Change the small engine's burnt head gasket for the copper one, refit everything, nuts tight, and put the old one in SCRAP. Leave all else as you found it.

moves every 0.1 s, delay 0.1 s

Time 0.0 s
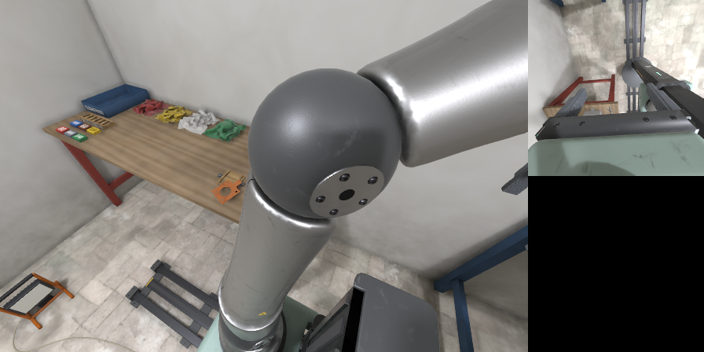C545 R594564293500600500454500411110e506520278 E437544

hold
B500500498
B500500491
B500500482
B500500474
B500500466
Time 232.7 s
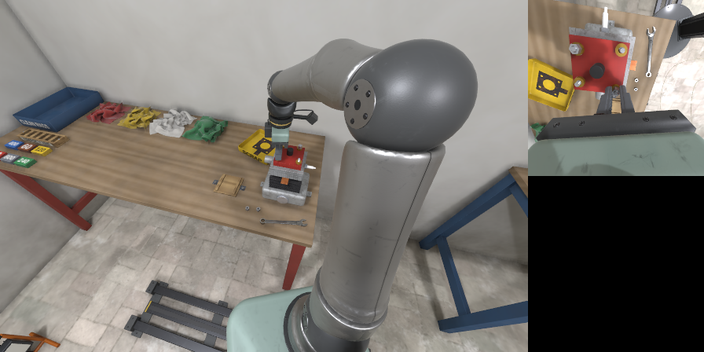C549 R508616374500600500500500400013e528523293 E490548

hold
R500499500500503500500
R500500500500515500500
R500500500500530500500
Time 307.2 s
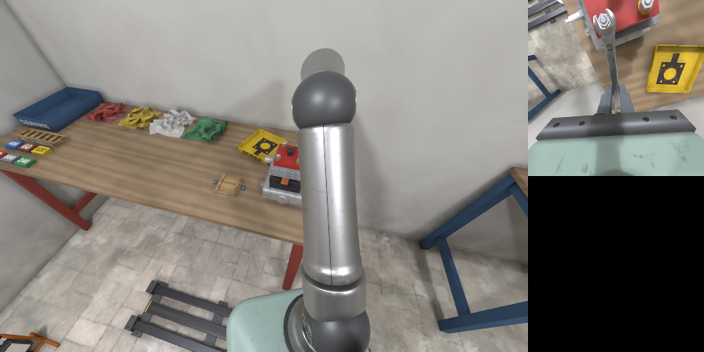C549 R541616409500600501416499555013e520540322 E490548

R516500486499520499500
R516500485499520499500
R515499484499520499500
R514499483498520499500
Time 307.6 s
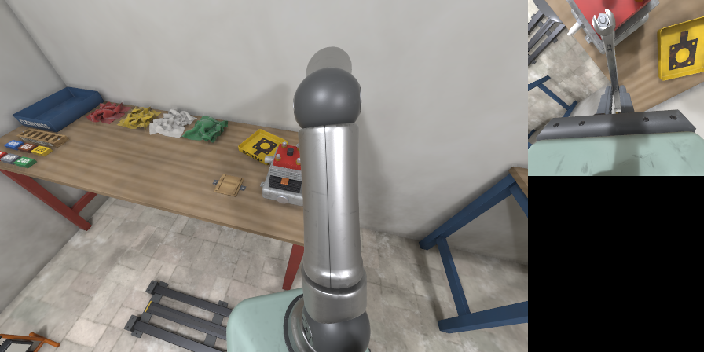C549 R546616405500600501435499576013e520537319 E490548

R512499482498520500500
R511499481499520500500
R510499480498519499500
R509499479498519499500
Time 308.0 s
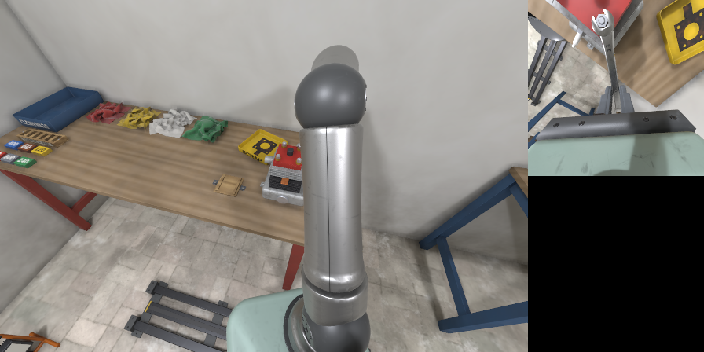C549 R550616399500600502459498591013e519535315 E490548

R507499481498517500500
R505499483498513500500
R503499488497508500500
hold
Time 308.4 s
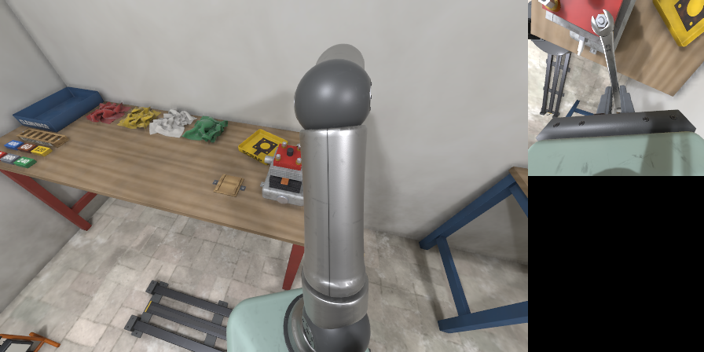C549 R552616394500600502478498597013e519533312 E490548

hold
R500500498498495500500
R499500503498490500500
R501500506499493500500
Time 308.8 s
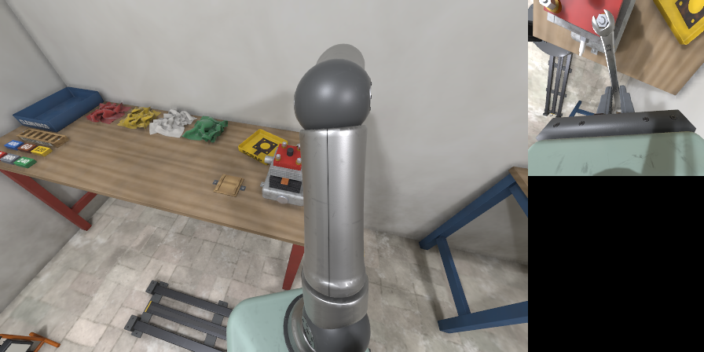C549 R552616395500600500473500596013e519534314 E490548

R505500506
R508499506500499500500
R509498507
R506493504e500504504
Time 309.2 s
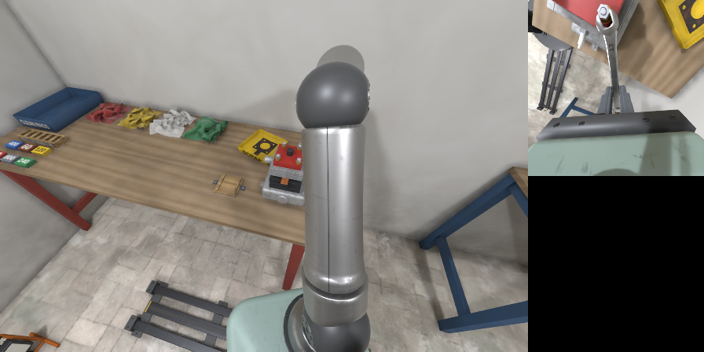C549 R555615398500600500469501595012e521536317 E490548

R500487501500497500500
R489484498500486500500
R479485497500474500500
R469490495500466500500
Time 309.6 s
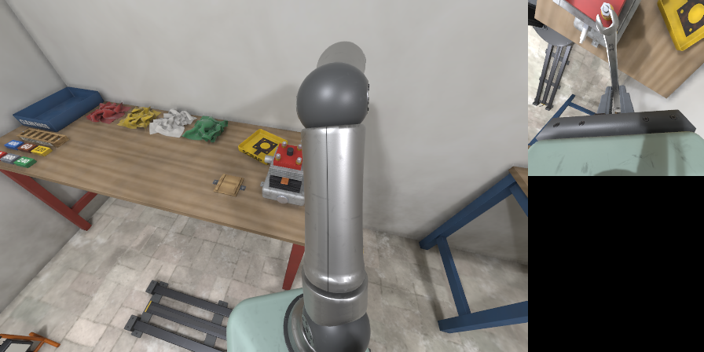C549 R553610398501600500454501589012e520534314 E490548

R466497495500464500500
R477508496500474501500
R490516499500486501500
R497517500
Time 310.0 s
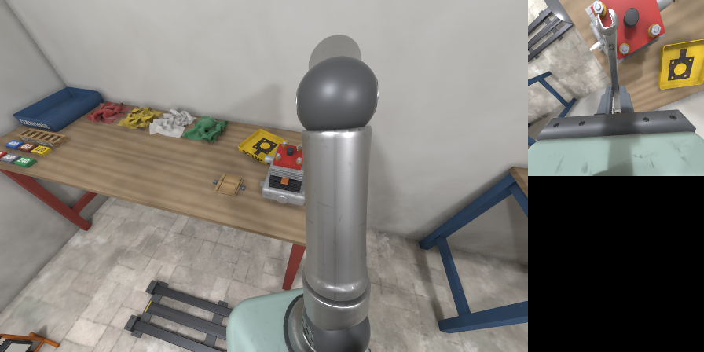C549 R541611396500600500420500561012e519532311 E490548

R499513500500499500500
R500507499
hold
hold
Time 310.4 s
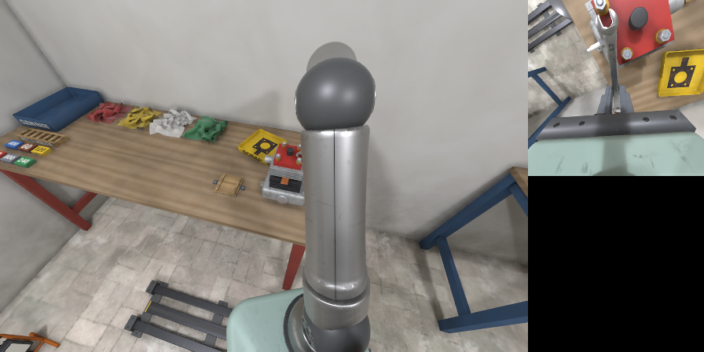C549 R541615396500600500419500558012e519532312 E490548

hold
hold
R500500499499500500500
R499500497
R499500496499501501500
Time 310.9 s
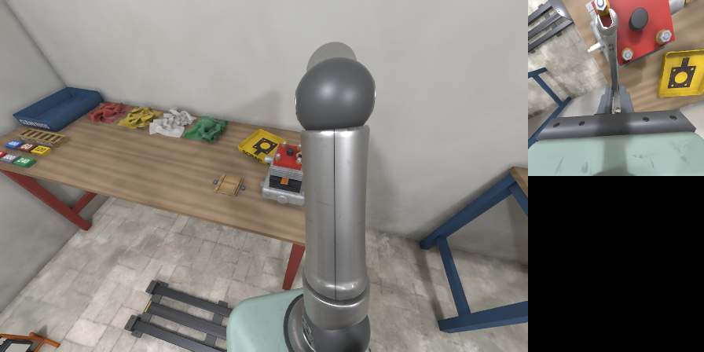C549 R541615395500600499419501558012e519532312 E490548

R499500496
R499500496500500500500
R498499495
R498499495
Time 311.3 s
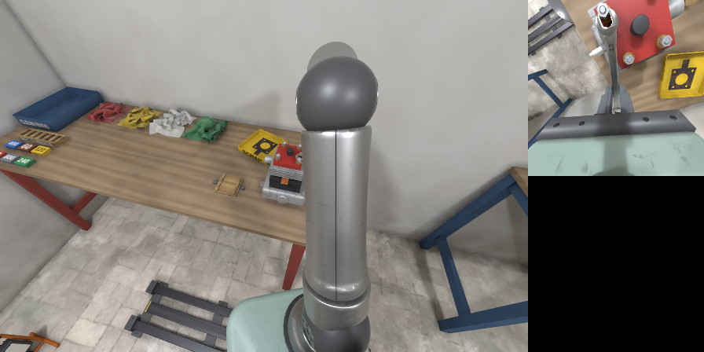C549 R540615394500600499419500559012e519531311 E490548

R498500496
R498500496
R499500496
hold
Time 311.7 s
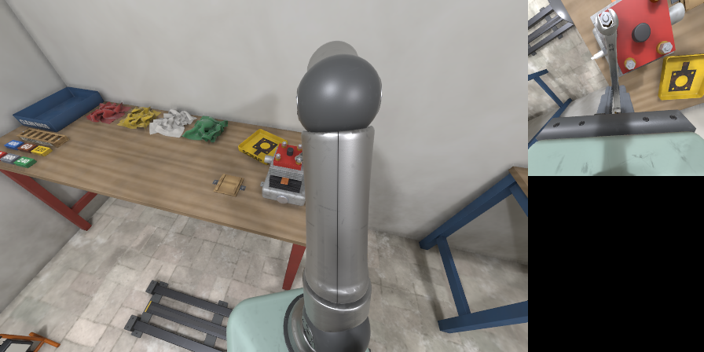C549 R540615392500600499419500559012e519530308 E490548

hold
hold
R503499497500504500500
R506499494500509500500
R509500492500514500500
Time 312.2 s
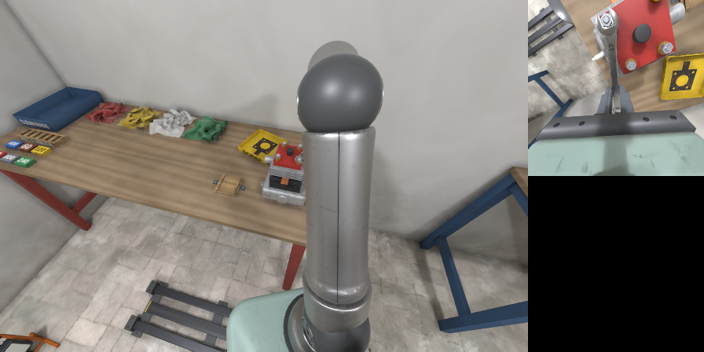C549 R541615391500600499422500563012e519529307 E490548

R510500489499517501500
R510500488499517500500
R510500487499518500500
R509500486499518500500
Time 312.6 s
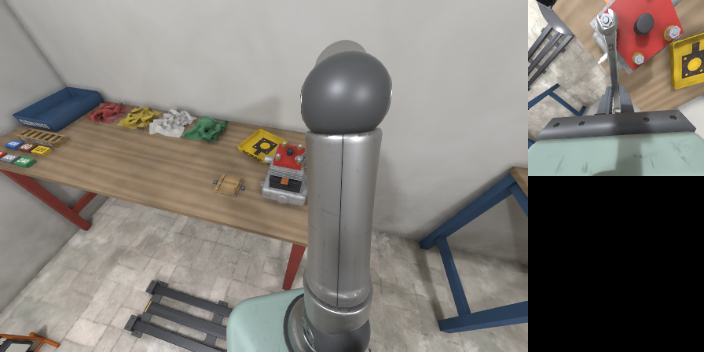C549 R545615386499600499440500580012e519528304 E490548

R508500485499518500500
R507500485499518500500
R506499484499518500500
R505499484499518500500
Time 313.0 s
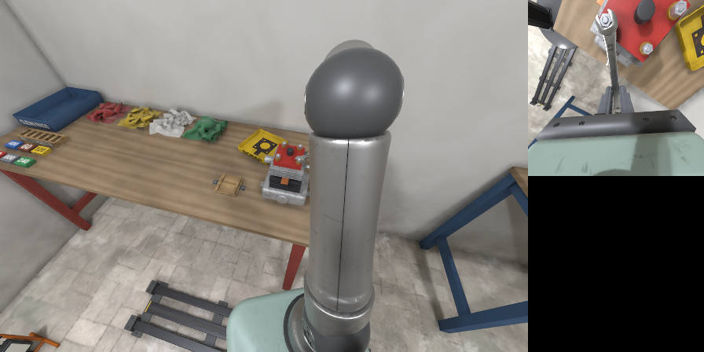C549 R548615381499600500460500592012e520526301 E490548

R504499483499518500500
R503499482499518500500
R502499482499518501500
R501499482499518501500
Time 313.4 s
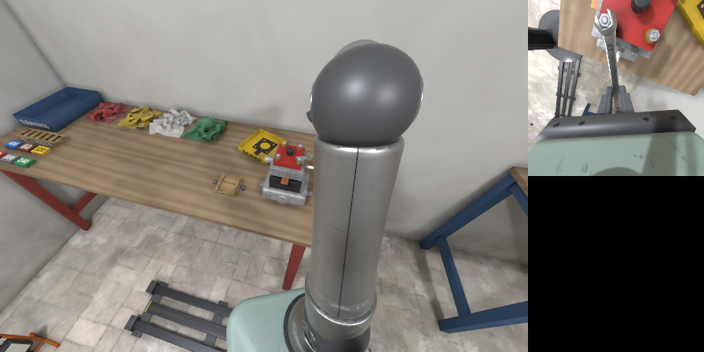C549 R551615374499600500489500599013e521523294 E490548

R500499482499518500500
R498499481499519500500
R497499481499519501500
R496499481499518501500
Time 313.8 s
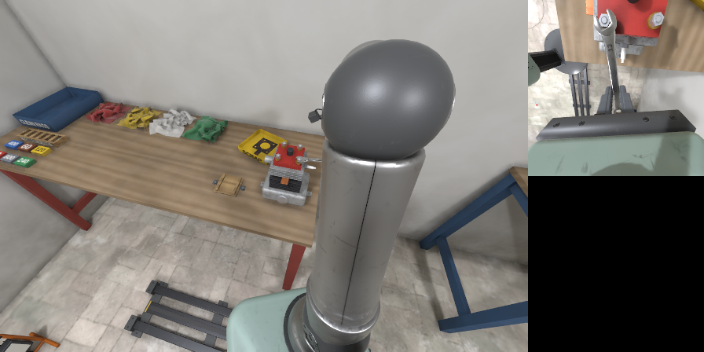C549 R551615367499600501517499599013e522521287 E490548

R494499482499518501500
R493499482499519501500
R492499482498519501500
R490499482498519501500
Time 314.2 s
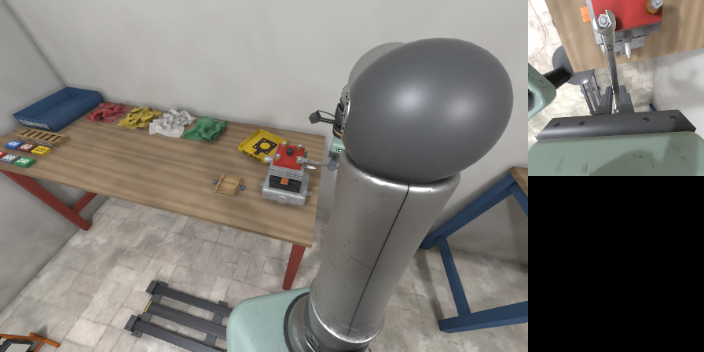C549 R549615361499600502539499592013e524519281 E490548

R489499482499519501500
R488499483499518501500
R487499484498518501500
R485499485498519501500
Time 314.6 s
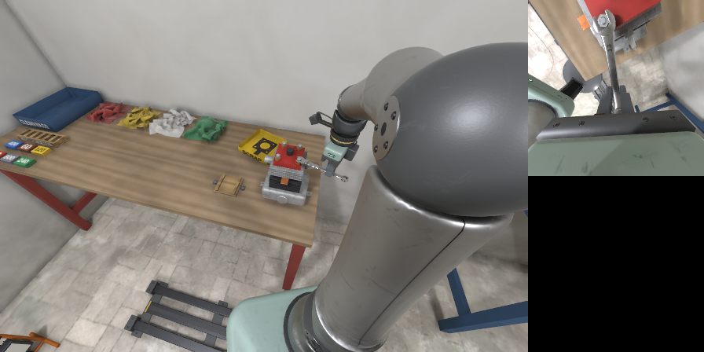C549 R546615354500600502565499576013e529518272 E490548

R484499485499519501500
R485499487499516502500
R487499490499512502500
R490499493
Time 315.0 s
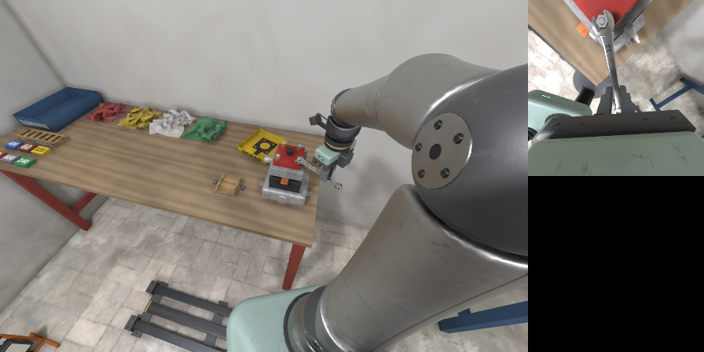C549 R541615350500600502581499558013e532517267 E490548

R493499496498503502500
hold
R494499497499501501500
hold
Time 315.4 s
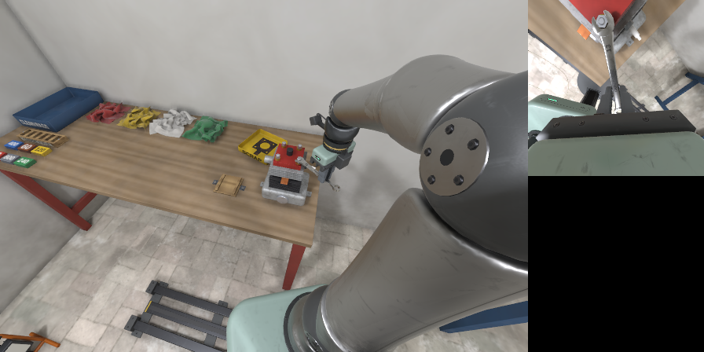C549 R541615349500600501583500556013e532517267 E490548

hold
R498500500499495501500
R502500503499490501500
R505500502499493501500
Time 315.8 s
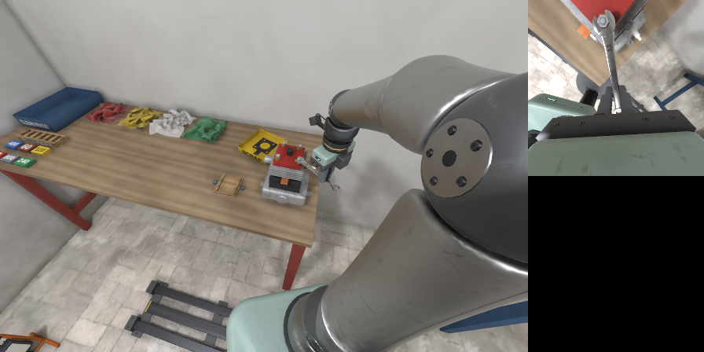C549 R541615349500600501581499559013e532517268 E490548

R507499499
R509499494
R510498493
R506493496500499500500
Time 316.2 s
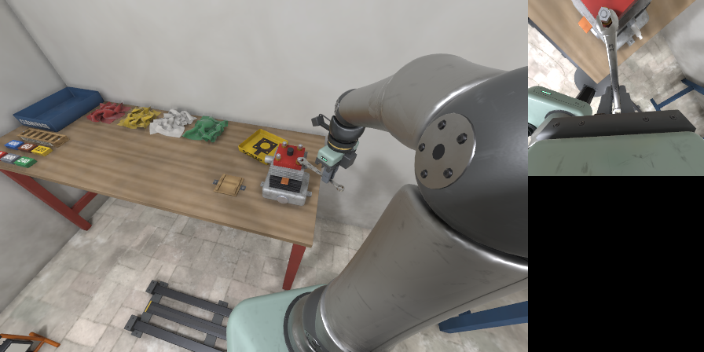C549 R545615348499600500577500563012e533517267 E490548

R501487500500496500500
R494484507500485500500
R486486515500471500500
R477492524500460500500
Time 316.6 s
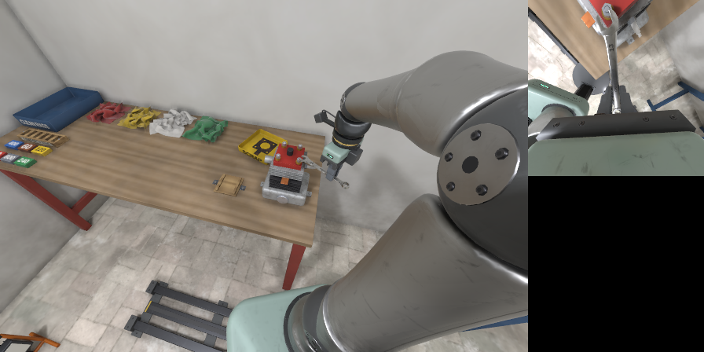C549 R544609350499600500566500576012e532517267 E490548

R472497530500454500500
R470499533501452499500e471504530
R470500533501452500500
R469499532500452500500
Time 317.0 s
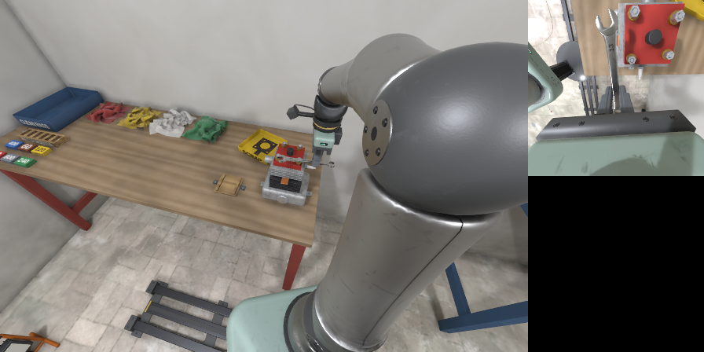C549 R533608361500600500510500599012e524518277 E490548

R471500533500451500500
R470500533500451500500
R470500532500451500500
R470499533500451500500
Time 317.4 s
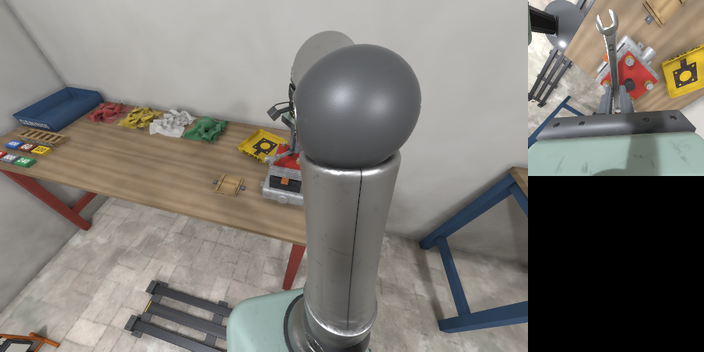C549 R518608378500600499432501573012e512524293 E490548

R470499533500451501500
R470500533500451501500
R470500532500451500500
R470500532500452500500
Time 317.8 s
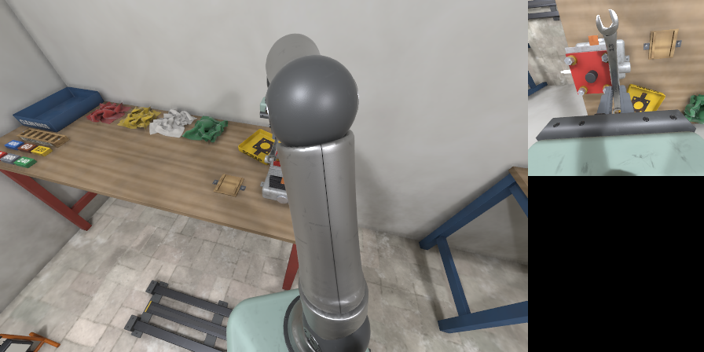C549 R506608391500600499401500516012e508529303 E490548

R471499532500452500500
R474500529500455500500
R478502523500460501500
R486509515500472501500
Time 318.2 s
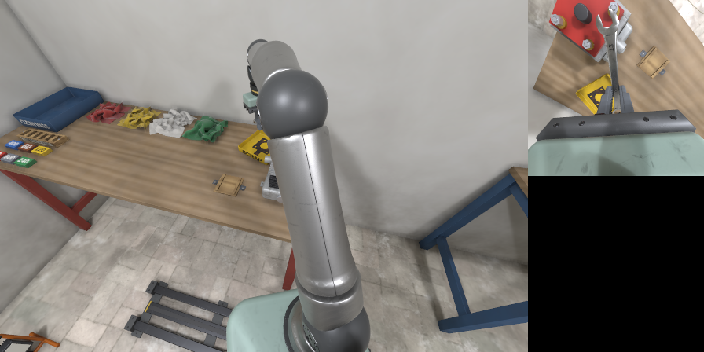C549 R492608406501600499420500440012e505540319 E490548

R494516507500485500500e495508508
R497517502500493500500
R499513500
R501507500
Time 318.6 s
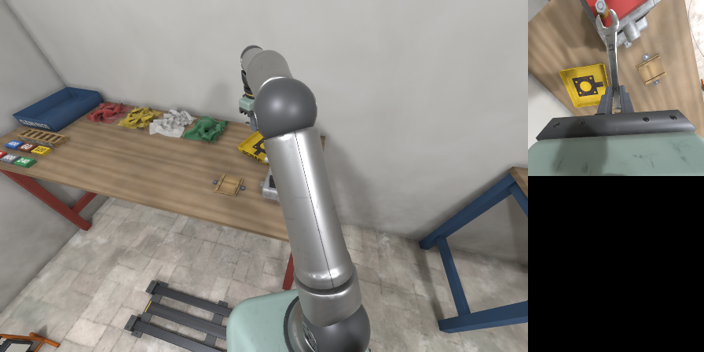C549 R489613409501600499435500424012e504542321 E490548

hold
hold
hold
R501500499
R503500498
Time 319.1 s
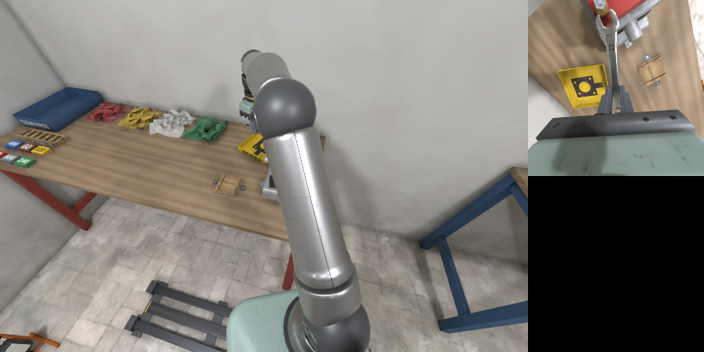C549 R489615409501600499435500424012e504542321 E490548

R504500498
R504500498
R504500498500500499500
R506500498
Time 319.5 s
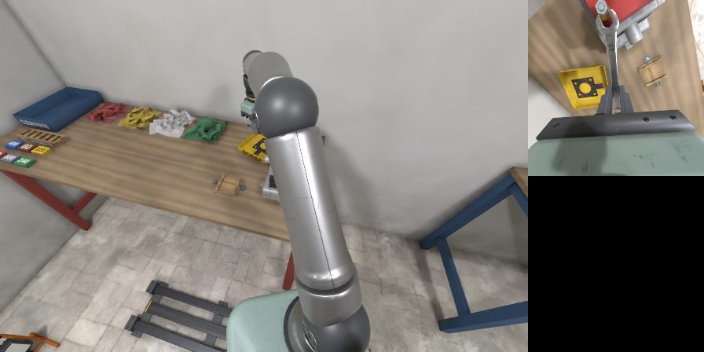C549 R490615408501600500436500423012e505541320 E490548

R507500497
R509500496
R504499498
R503500498
